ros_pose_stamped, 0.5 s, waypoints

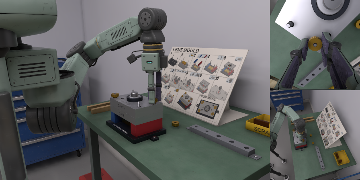R 538 -49 982, -1 1 -100, 81 58 0, 26. Base. Camera 76 -605 1188, 56 79 -24, 81 -58 -4
pose: {position: {x: 0.5384, y: -0.0492, z: 0.9820}, orientation: {x: -0.456, y: -0.890, z: -0.001, w: 0.004}}
gripper: {position: 0.0257}
base: {forward: 0.0000, left: 0.0000, turn_left: 0.000}

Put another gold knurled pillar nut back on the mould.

pose: {position: {x: 0.5385, y: -0.0493, z: 0.9820}, orientation: {x: -0.456, y: -0.890, z: -0.001, w: 0.004}}
gripper: {position: 0.0399}
base: {forward: -0.0001, left: 0.0002, turn_left: 0.000}
